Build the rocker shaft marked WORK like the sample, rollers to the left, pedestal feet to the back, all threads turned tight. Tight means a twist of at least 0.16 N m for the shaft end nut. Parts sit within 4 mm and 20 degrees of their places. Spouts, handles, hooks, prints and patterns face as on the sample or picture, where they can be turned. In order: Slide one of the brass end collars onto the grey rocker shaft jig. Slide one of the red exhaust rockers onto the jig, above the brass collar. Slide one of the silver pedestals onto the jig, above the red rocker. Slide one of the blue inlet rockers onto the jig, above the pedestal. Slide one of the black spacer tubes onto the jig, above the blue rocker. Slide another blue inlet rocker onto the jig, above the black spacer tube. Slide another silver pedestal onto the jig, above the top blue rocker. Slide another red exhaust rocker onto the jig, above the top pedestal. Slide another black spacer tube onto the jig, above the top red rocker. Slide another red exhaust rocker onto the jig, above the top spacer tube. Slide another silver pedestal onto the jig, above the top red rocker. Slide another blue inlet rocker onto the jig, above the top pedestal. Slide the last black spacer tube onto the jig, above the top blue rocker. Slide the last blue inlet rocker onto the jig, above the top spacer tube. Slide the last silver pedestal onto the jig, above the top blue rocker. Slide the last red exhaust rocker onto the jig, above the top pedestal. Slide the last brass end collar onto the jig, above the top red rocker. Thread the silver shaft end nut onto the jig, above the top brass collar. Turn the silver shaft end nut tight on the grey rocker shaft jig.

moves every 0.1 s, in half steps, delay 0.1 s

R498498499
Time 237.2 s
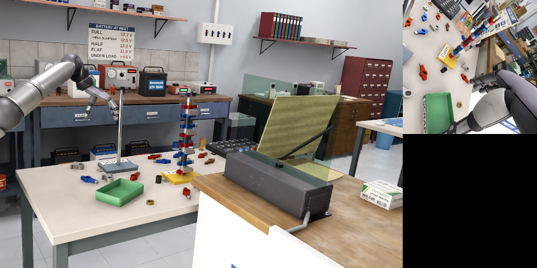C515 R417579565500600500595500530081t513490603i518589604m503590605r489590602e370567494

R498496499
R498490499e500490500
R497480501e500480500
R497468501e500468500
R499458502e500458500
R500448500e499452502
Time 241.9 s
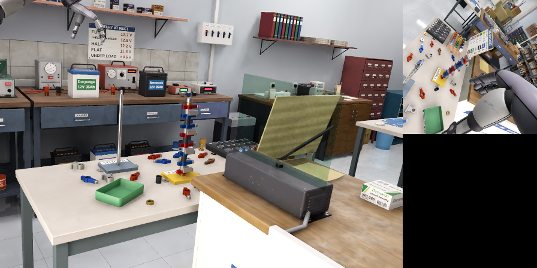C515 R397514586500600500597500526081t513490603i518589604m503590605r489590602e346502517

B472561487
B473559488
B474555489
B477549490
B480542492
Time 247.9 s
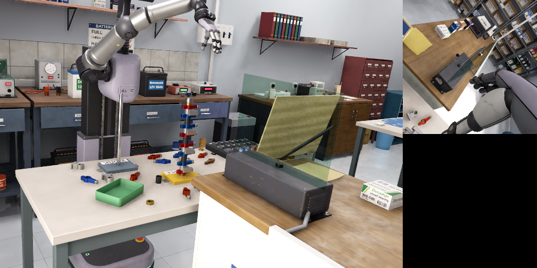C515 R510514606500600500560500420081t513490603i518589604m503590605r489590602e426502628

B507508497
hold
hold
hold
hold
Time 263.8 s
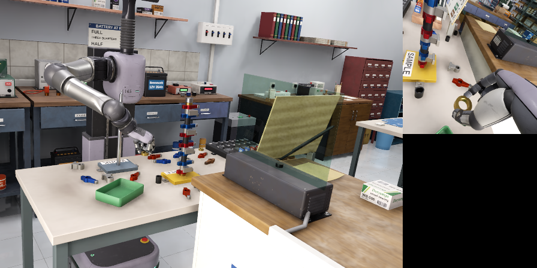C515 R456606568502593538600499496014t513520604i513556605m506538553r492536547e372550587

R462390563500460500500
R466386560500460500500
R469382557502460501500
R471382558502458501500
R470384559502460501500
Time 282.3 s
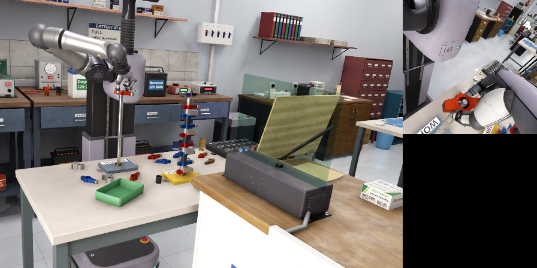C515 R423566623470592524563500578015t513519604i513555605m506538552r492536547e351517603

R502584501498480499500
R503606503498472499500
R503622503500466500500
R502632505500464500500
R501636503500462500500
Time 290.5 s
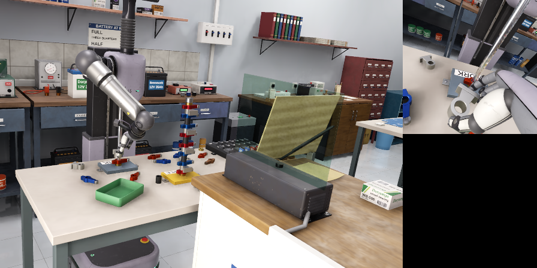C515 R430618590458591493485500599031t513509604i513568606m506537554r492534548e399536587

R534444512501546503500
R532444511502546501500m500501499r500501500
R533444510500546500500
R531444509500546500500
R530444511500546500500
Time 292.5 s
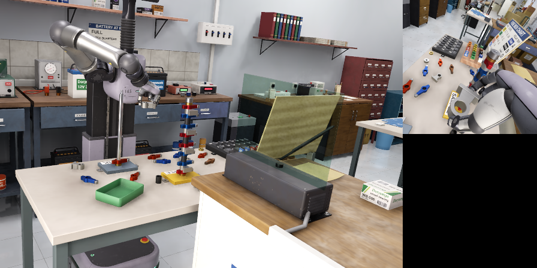C515 R454569599486591540595500533031t514509604i512568605m506538552r492536547e373513596

R524436511500544500500
R524438511500534500500
R522444510500522500500
R514462507
hold
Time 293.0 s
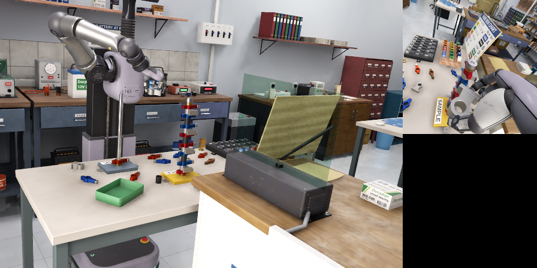C515 R459557600497591542600500507031t514509604i511568605m506538552r492536547e369505603

Rt499516498
R502496501
hold
hold
B497499500
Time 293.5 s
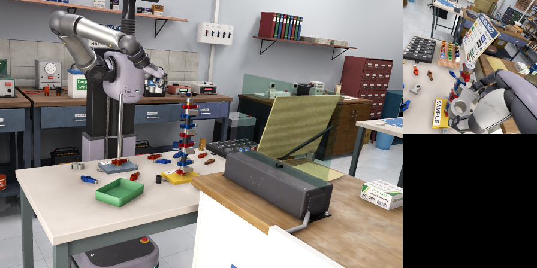C515 R460555600498591542600500506031t513509604i511568605m506538552r492536547e370504604

B486495500
B472489500
B459483500
R488494510 B451480500
B447479501
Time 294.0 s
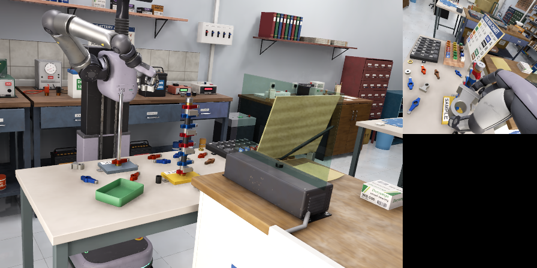C515 R448555608497591542600500506031t513509604i511568605m506538552r492536547e360504610

B449480501
B456482500
B467487500
B480492500
hold
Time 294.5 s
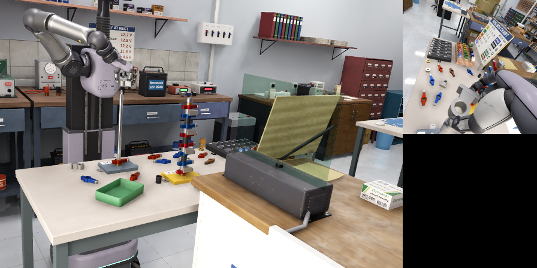C515 R426555622498591542600499506031t513509604i511568605m506538552r492536547e338504624

hold
hold
hold
hold
Rt499515498i503485498
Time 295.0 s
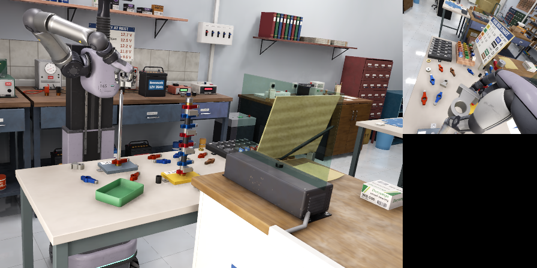C515 R427555622497590542600500506031t513509604i511568605m506538552r492536547e336504625

hold
hold
hold
hold
R498512506
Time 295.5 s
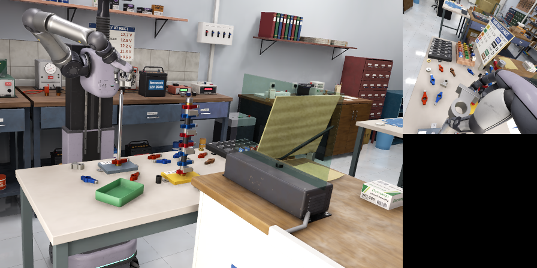C515 R426555622497591542600500506031t511509604i513568605m506538552r492536547e336504625

R497524508t502515498
R500532506
R501534504
R501532503
R501532503500502500500
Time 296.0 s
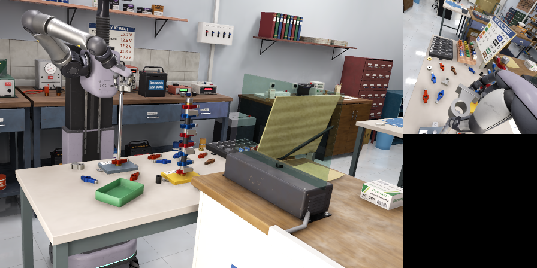C515 R426561623497590542600500506031t511509604i513568605m506538552r492536547e336505624

R501536503500506500500t503515498
R499544502500512500500
R498560499500522500500
R498576499500532500500
R498590499499542502500
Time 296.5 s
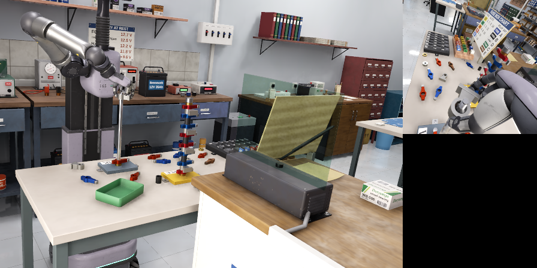C515 R426571622501590543600500498031t512509604i513568605m506538552r492536547e335507622

R498596499497546501500
R496600499498548499500
R496600499498548499500
R496602501500548500500
R496600501500548500500
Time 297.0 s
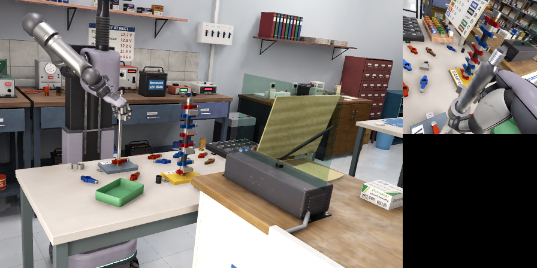C515 R425592621515591540593500464031t512509604i513568605m506538552r492536547e338508621

R496602501500548500500
R496602501499548502500
R496602501499548502500
R496600501497546501500t503516498i500485498
R497596503498544499500
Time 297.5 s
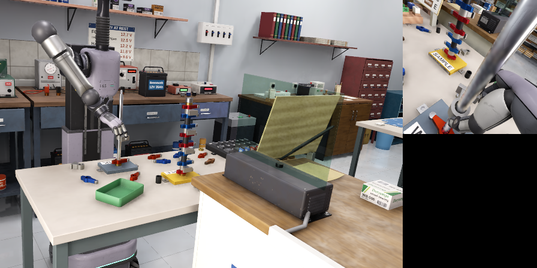C515 R425614620528591532575501434031t512509604i513568605m506538552r492536547e349514615

R497590503498542499500
R497578503500532500500
R499562502500520500500
R501546503500510500500
R501534503
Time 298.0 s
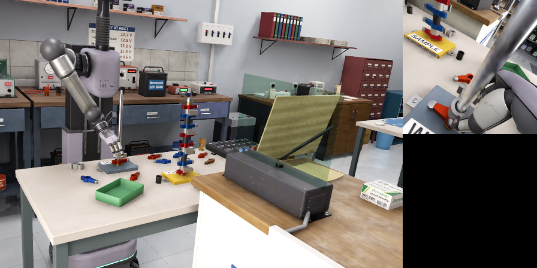C515 R424632620535591524557500418031t513509604i511568605m506538552r492536547e359529609

hold
R501508503
hold
hold
Rt500508500i501492500
R503498503t500499500i500499500
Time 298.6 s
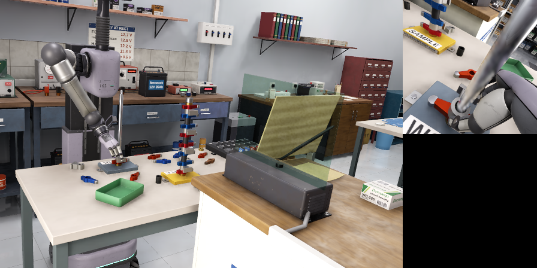C515 R424635620535591524556500417031t513509604i511568605m506538552r492536547e360534608

R503496503t500498500i500501500
R501490503t500497500i500503500
R501480503t501497500i500504500
R496468499t500493500i500508500m500499502r500499502
R479462486500504500500i501507500m500499505r500499504
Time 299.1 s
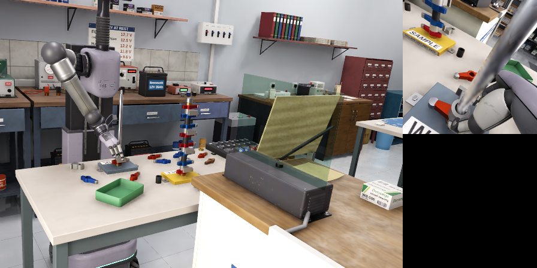C515 R424633620535591524556500417037t513506604i511572605m506538552r492536547e360532609

R459464472500510500500m500500506r500499504
R445476463500522500500m500500505r500499505
R444486461500534500500m500500505r500499504
R447496460500542500500m500499504r500499504
R451502459500546500500r500500502
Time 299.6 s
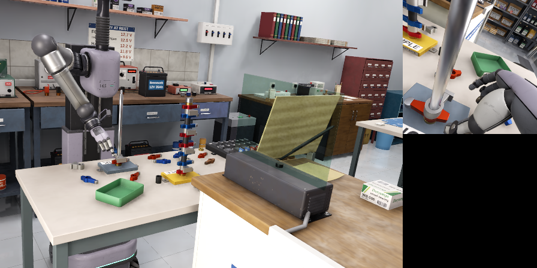C515 R415627613538590519543500410045t513500604i512578605m506537560r492534554e351526610

R454504456498546499500t500501500
R455506454498544499500e471512498
R455508454500544500500
R454508456500544500500
R454506456499546502500
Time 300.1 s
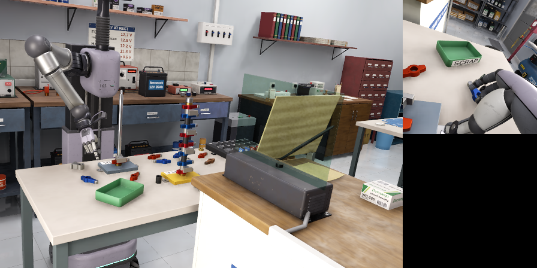C515 R405629603543590505511500401044t513500604i512578605m506536562r492534555e345528610

R454506456501546504500
R456506457500546506500
R461508456499544508500
R481514457499544508500
R505522462502542507500
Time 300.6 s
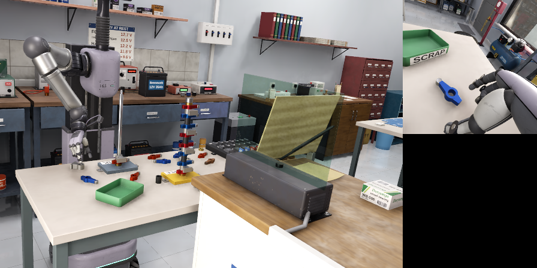C515 R395631593539592491477500403044t513501604i512578605m506536562r492534555e343529610

R528524474502536505500
R541520487501526503500
R533512497
R519504500500506500500
hold
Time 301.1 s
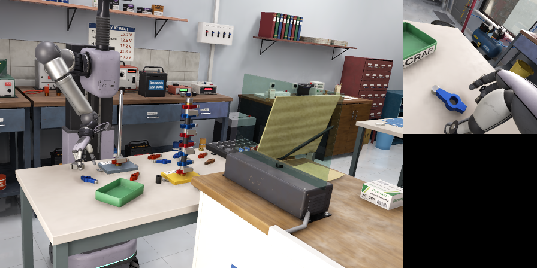C515 R400635588534593484457500410044t513501604i512578605m506536562r492534555e355533608

R501498503
hold
hold
R504514484500496500500t500505500i501491500
R504530470498494499500i501490500
R503542467t500505500i500495500
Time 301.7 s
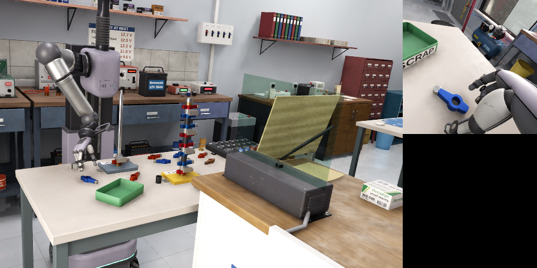C515 R401636586534593485458500409040t513502604i513574605m506536562r492534555e355534608

R502544477500496500500t500504500i500496500
R501538490t500504500
R501530498t500504500
R501518503t500501500
R501508503t500505500i500494500
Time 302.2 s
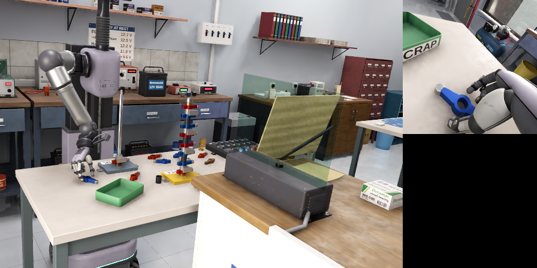C515 R401645582535593485460500408031t513509604i513568605m506536562r492534555e358540607

Rt500502500i500499500
Ri500501500
hold
hold
Rt500505500i500495500
Ri500495500
